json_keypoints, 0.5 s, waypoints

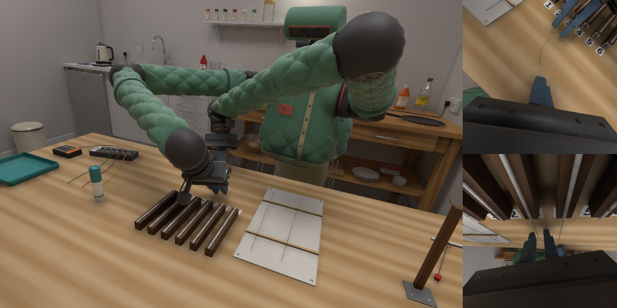R 637 -46 22, -64 5 -77, 18 -96 -21, 16. L 523 -113 16, 46 39 -80, 65 -76 0, 0. Camera 1138 262 382, -80 -45 -39, -51 86 7
{"right": {"points": [713.0, -51.9, 114.0, 633.4, -29.0, 25.4, 640.0, -63.6, 17.8]}, "left": {"points": [467.4, -159.9, 111.1, 529.3, -120.5, 15.7, 516.3, -105.3, 15.6]}}

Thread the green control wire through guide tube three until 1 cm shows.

{"right": {"points": [718.5, -55.9, 119.4, 637.0, -29.4, 33.5, 641.6, -64.2, 25.9]}, "left": {"points": [473.8, -148.2, 128.8, 529.6, -118.8, 26.2, 516.1, -104.0, 25.1]}}
